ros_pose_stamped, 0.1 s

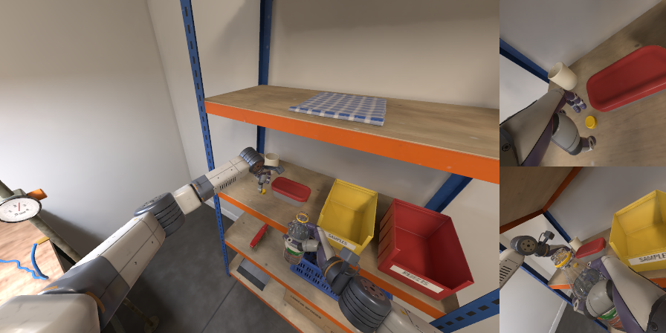R 470 -45 1056, 36 89 -29, 93 -38 0, 29, tips 14 22 123, 21 66 124, 4 67 125, -12 75 121, -27 88 110. L 728 67 1006, 0 0 -100, -97 23 0, 56, tips 15 -11 124, 24 -82 125, 6 -82 125, -10 -40 66, -21 -39 60. Base. Head 11 34. Camera 137 17 1510, 81 16 -56, 19 -98 0
right_pose: {position: {x: 0.4705, y: -0.0447, z: 1.0560}, orientation: {x: -0.666, y: -0.447, z: -0.495, w: 0.335}}
right_gripper: {position: 0.0294}
right_thumb: {thumb_x: 0.0143, thumb_y: 0.0219, thumb_z: 0.1225}
right_index: {index_x: 0.0212, index_y: 0.0658, index_z: 0.1238}
right_middle: {middle_x: 0.0039, middle_y: 0.0668, middle_z: 0.1246}
right_ring: {ring_x: -0.0123, ring_y: 0.0753, ring_z: 0.1209}
right_little: {little_x: -0.0273, little_y: 0.0877, little_z: 0.1097}
left_pose: {position: {x: 0.7275, y: 0.0669, z: 1.0056}, orientation: {x: 0.620, y: -0.785, z: 0.001, w: 0.000}}
left_gripper: {position: 0.0559}
left_thumb: {thumb_x: 0.0151, thumb_y: -0.0112, thumb_z: 0.1239}
left_index: {index_x: 0.0236, index_y: -0.0820, index_z: 0.1252}
left_middle: {middle_x: 0.0059, middle_y: -0.0822, middle_z: 0.1247}
left_ring: {ring_x: -0.0101, ring_y: -0.0402, ring_z: 0.0660}
left_little: {little_x: -0.0215, little_y: -0.0391, little_z: 0.0597}
base: {forward: 0.0000, left: 0.0000, turn_left: 0.000}
head: {pan: 0.192, tilt: 0.594}

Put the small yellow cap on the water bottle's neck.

right_pose: {position: {x: 0.4702, y: -0.0449, z: 1.0567}, orientation: {x: -0.666, y: -0.448, z: -0.494, w: 0.334}}
right_gripper: {position: 0.0144}
right_thumb: {thumb_x: 0.0178, thumb_y: 0.0515, thumb_z: 0.1145}
right_index: {index_x: 0.0205, index_y: 0.0497, index_z: 0.1195}
right_middle: {middle_x: 0.0043, middle_y: 0.0563, middle_z: 0.1207}
right_ring: {ring_x: -0.0121, ring_y: 0.0687, ring_z: 0.1198}
right_little: {little_x: -0.0278, little_y: 0.0884, little_z: 0.1097}
left_pose: {position: {x: 0.7356, y: 0.0674, z: 0.9904}, orientation: {x: 0.620, y: -0.785, z: 0.001, w: 0.000}}
left_gripper: {position: 0.0563}
left_thumb: {thumb_x: 0.0152, thumb_y: -0.0109, thumb_z: 0.1239}
left_index: {index_x: 0.0234, index_y: -0.0822, index_z: 0.1252}
left_middle: {middle_x: 0.0058, middle_y: -0.0824, middle_z: 0.1248}
left_ring: {ring_x: -0.0102, ring_y: -0.0404, ring_z: 0.0653}
left_little: {little_x: -0.0212, little_y: -0.0391, little_z: 0.0598}
base: {forward: -0.0001, left: 0.0001, turn_left: 0.000}
